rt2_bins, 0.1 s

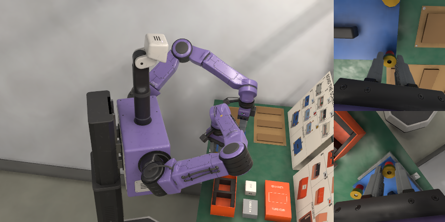R 360 -4 80, 0 0 -100, -65 76 0, 27. L 528 153 80, 0 0 -100, 49 87 0, 27. Base. Camera -98 -1337 1325, 14 79 -59, 98 -18 0

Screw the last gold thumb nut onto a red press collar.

0 128 128 128 128 128 113 255 128 128 128 128 128 113 254 128 128 128
